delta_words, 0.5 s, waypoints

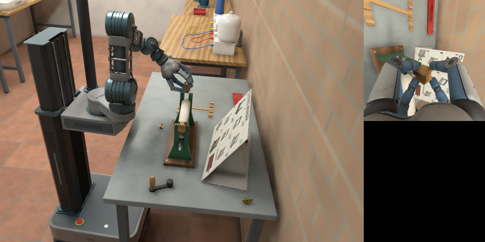R 61 683 1347, 71 70 -6, 43 -51 -74, 42, tips 0 -30 157, 30 0 157, 0 31 157, -31 0 157. Base. Camera 1693, 3 55 83, 100 -5 0

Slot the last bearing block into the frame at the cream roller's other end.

R down 13 near 1 tipaway 1 close 15t500509497i483500493m500482493r518500493 B500500500
